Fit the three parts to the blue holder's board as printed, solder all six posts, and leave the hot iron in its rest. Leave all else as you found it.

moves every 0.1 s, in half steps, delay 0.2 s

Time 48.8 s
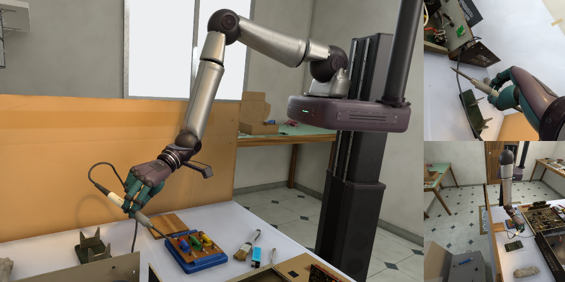C511 R460577412451585480481467407014t515533624i524561626m507561625r490542556l478542551e508457467

R554498503524468524500
R552500505524470524500
R554504503523470525500
R551506503521470527500
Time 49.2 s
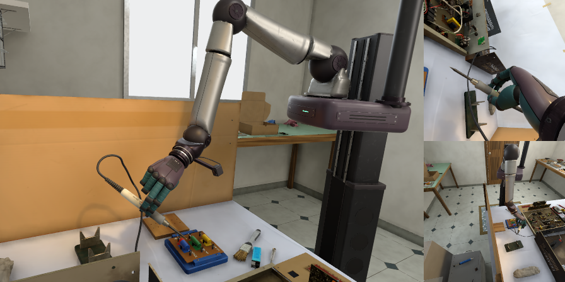C511 R467576412444581482501479402014t515533624i524561626m507561625r490542556l478542551e510453462

R545508505517474525500
R538508503513478520500
R525506503510486513500
hold
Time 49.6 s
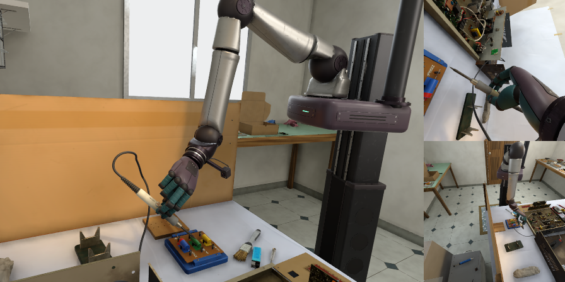C511 R476576413435574482521495402014t515533624i524561626m507561625r490542556l478542551e513451455

R504500502501498502500
hold
hold
hold
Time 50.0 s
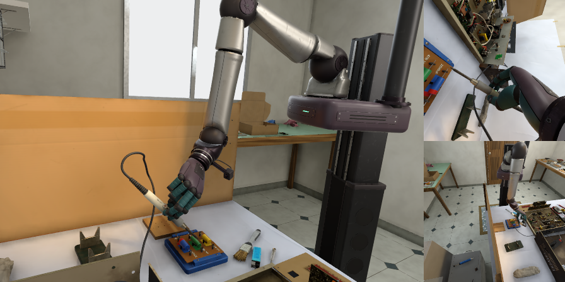C511 R479577413432571481527500404014t515533624i524561626m507561625r490542556l478542551e514451452

hold
R492514503
R485526504
R481534505
R481532505
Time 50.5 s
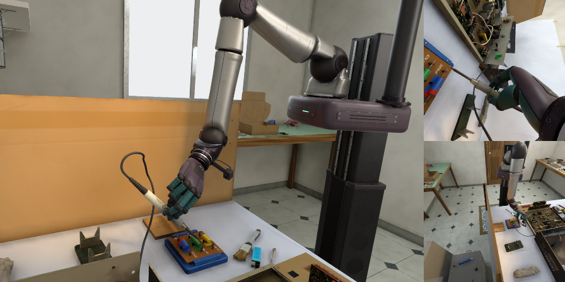C511 R478577412432571481527500404014t515533624i524561626m507561625r490542556l478542551e514451453

R484528500
R489522496
R493514491
R498510491
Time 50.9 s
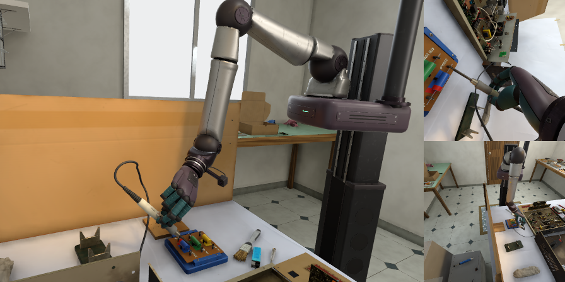C511 R475583413432571481527500404014t515533624i524561626m507561625r490542556l478542551e512458453

R499506493
hold
hold
hold
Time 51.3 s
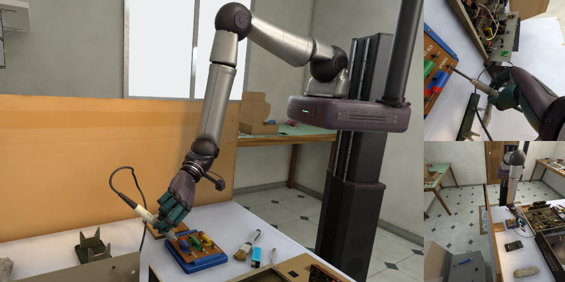C511 R474585411432571481527500404014t515533624i524561626m507561625r490542556l478542551e512460452

hold
hold
hold
hold
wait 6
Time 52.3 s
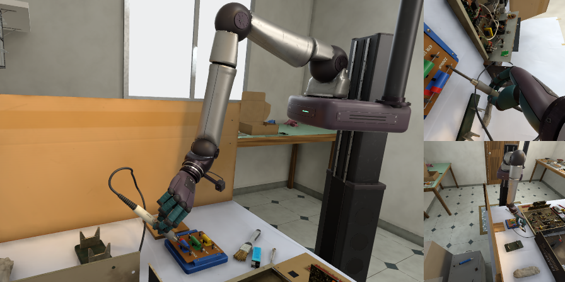C511 R474585411432571481527500404014t515533624i524561626m507561625r490542556l478542551e512460452

hold
hold
hold
hold
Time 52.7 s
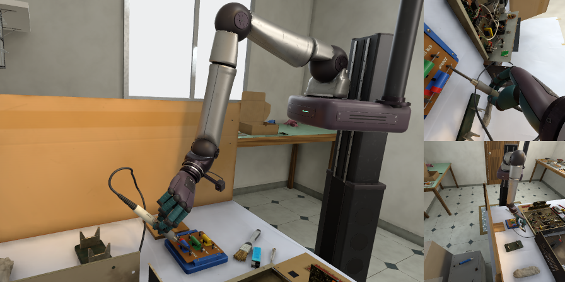C511 R474585411432571481527500404014t515533624i524561626m507561625r490542556l478542551e512460452

hold
R516488508
R531476514t504526490i497485494r500501500
R546472525
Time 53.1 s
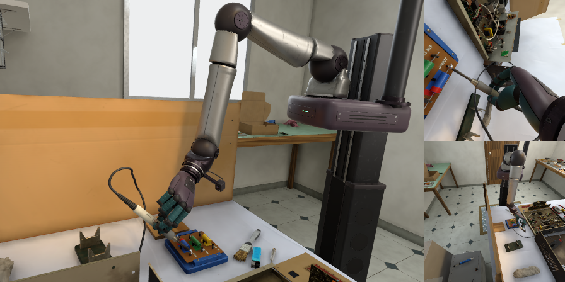C511 R474585411432571481527500404014t515533624i524561626m507561625r490542556l478542551e512460452

R549480533
R536496533
R521512527
R503520513
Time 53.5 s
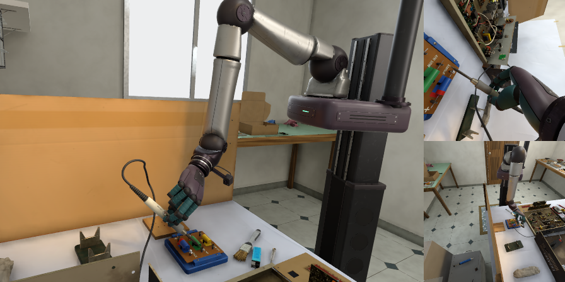C511 R480581414432571481527500404014t516532624i524561626m507561625r490543556l478542551e513455453

R494522499
R491518492
R494512489
R499508493
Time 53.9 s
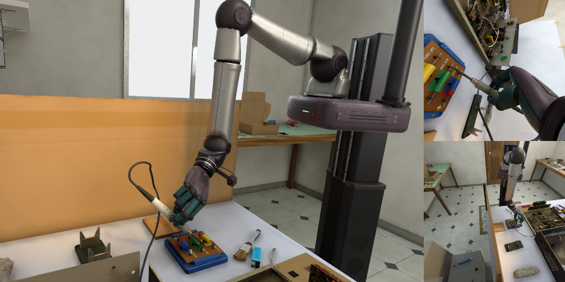C511 R482584417432571481527500404014t516532624i524561626m507561625r490543556l478542551e512457453

hold
hold
hold
hold
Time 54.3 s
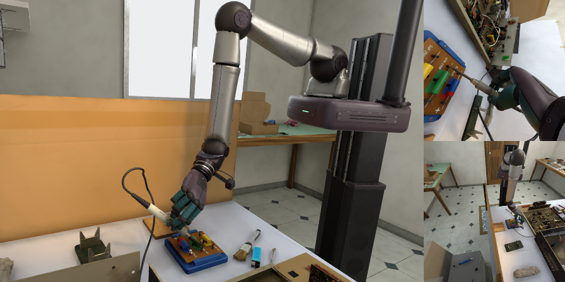C511 R481585415432571481527500404014t515532624i524561625m507561625r490543556l478542551e512459452

hold
hold
hold
hold
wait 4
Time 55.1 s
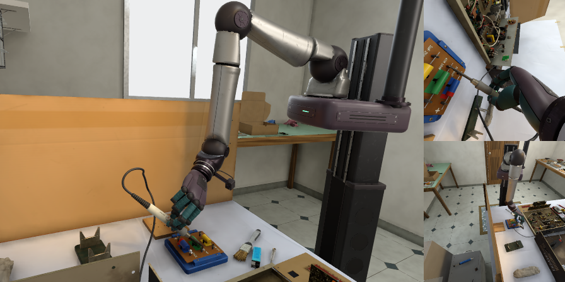C511 R481585415432571481527500404014t515532624i524561625m507561625r490543556l478542551e512459452

hold
hold
hold
hold
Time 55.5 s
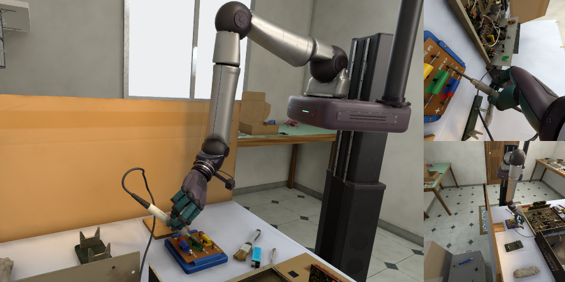C511 R481585415432571481527500404014t515532624i524561625m507561625r490543556l478542551e512459452

hold
hold
hold
R516488508
R530476515
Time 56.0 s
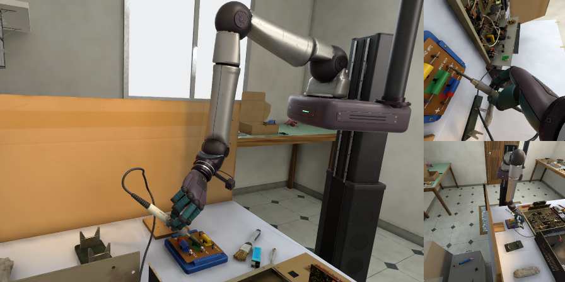C511 R481585415432571481527500404014t515532624i524561625m507561625r490543556l478542551e512459452

R543472525
R546480532
R536498533
R521512527
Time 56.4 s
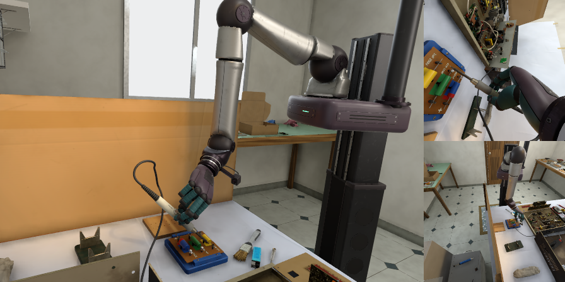C511 R486581418432571481527500404014t516532624i523561625m507560625r490543556l478542551e513456453

R503520513
R493522501
R491518492
R496514488
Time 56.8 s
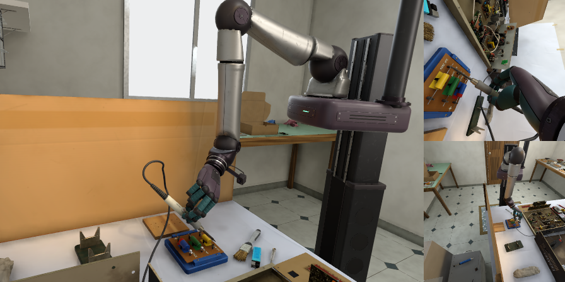C511 R489583422432571481527500404014t516532624i523561625m507560625r490543556l478542551e512457454

hold
hold
hold
hold
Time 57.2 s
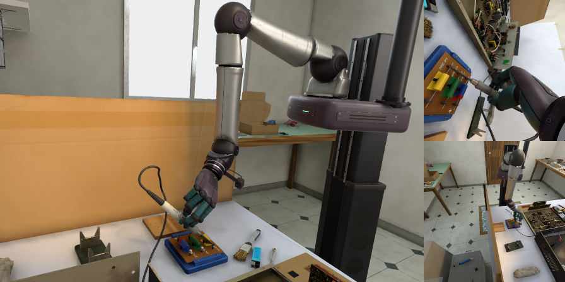C511 R488586420432571481527500404014t515532624i524561625m507561625r490543556l478542551e511459453

hold
hold
hold
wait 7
Ri498486495
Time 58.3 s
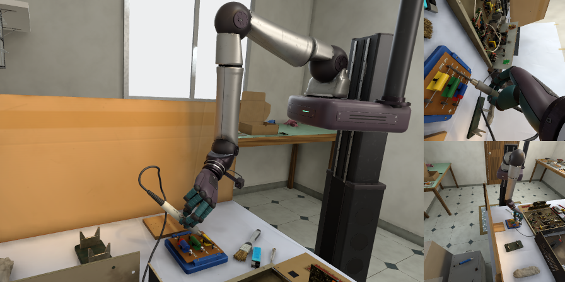C511 R488585420432571481527500404014t515532624i524561625m507561625r490543556l478542551e511459453

hold
hold
hold
R512480506
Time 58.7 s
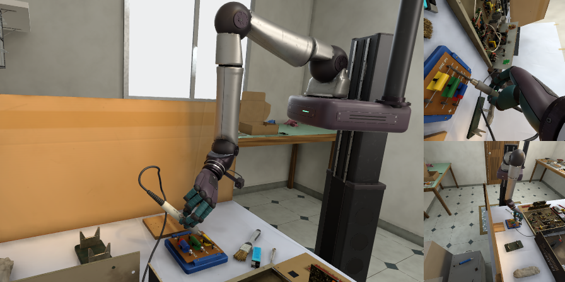C511 R488585420432571481527500404014t515532624i524561625m507561625r490543556l478542551e511459453

R521462514
R513456533
R497464554
R477482567
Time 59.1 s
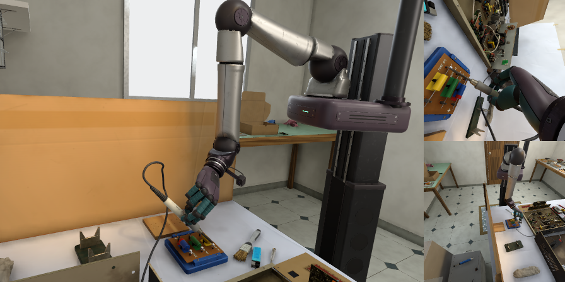C511 R490582420432571481527500404014t516532624i524561625m507560625r490543556l478542551e512456453

R465498569
R463518550
R467532526
R473536511
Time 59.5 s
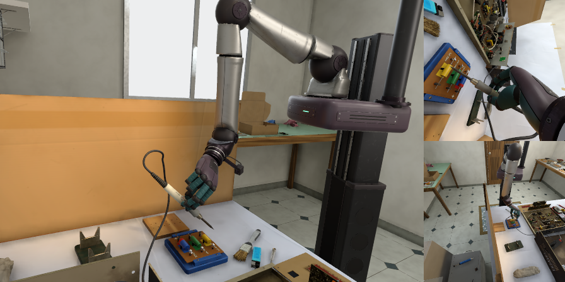C511 R486578432432571481527500404014t516532624i524561625m507560625r490543556l478542551e511453461

R477532506
R482522506
R485514507
R492508506
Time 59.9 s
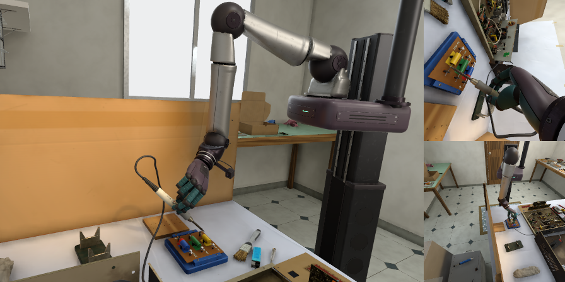C511 R481584434432571481527500404014t516532624i524561625m507560625r490543556l478542551e509459462

R495504504
hold
hold
hold
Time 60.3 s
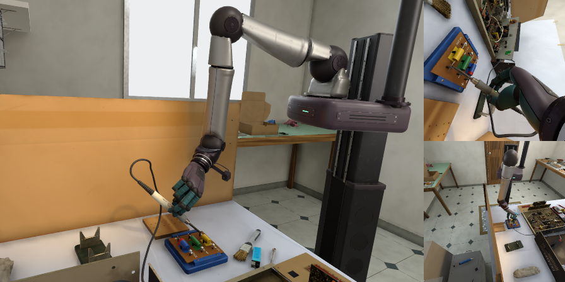C511 R479586435432571481527500404014t516532624i524561625m507560625r490543556l478542551e508460463

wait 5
Rt502527489i498486495
hold
hold
hold
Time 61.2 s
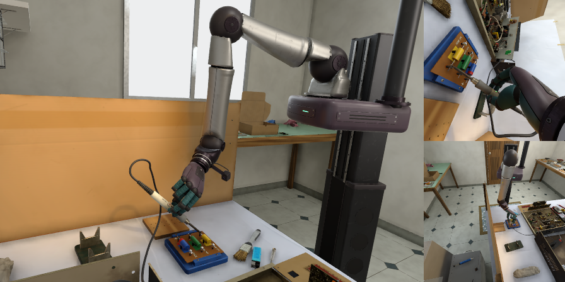C511 R479586435432571481527500404014t516532624i525561625m507560625r490543556l478542551e508460463

hold
hold
hold
hold
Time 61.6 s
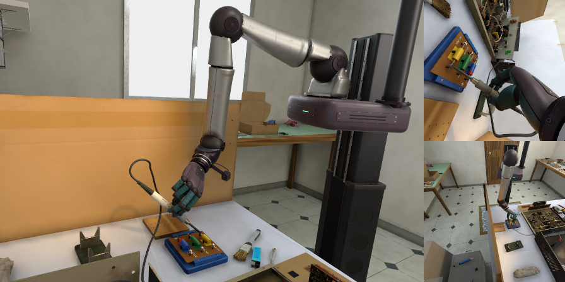C511 R479586435432571481527500404014t516532624i525561625m507560625r490543556l478542551e508460463

hold
hold
R512486503
R520472499
